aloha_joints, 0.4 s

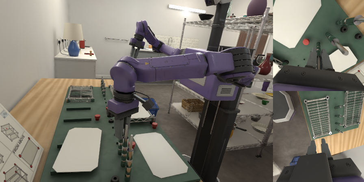R joints 116 72 93 117 -33 -128 0, 443 -296 263, 21 0 -98, 98 3 21, 20. L joints 110 40 55 60 -37 -95 -17, 627 365 95, 0 0 -100, 85 52 0, 16. Torso joints 673. Base. Camera 728 832 407, -27 -91 -32, -96 25 10
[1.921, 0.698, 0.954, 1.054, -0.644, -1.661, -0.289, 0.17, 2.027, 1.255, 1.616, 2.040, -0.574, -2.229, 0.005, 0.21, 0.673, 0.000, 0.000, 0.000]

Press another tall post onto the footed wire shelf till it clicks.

[1.973, 0.693, 0.949, 1.071, -0.608, -1.711, -0.250, 0.00, 2.027, 1.257, 1.616, 2.042, -0.574, -2.229, 0.005, 0.21, 0.673, 0.000, 0.000, 0.000]
